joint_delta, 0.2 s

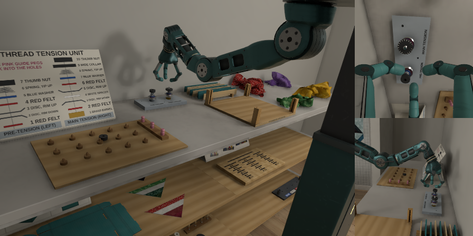R joints 0 59 62 -19 -83 -153, 701 -36 125, 3 0 -100, -86 51 -3, 38, tips 0 -28 136, 23 13 136, -23 13 137. Torso joints 613. Base. Camera -267 725 431, 69 -62 -37, -63 -77 9

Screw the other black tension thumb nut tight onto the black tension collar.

R446449610457433547496t500500499i499499500m501499500 B500500500
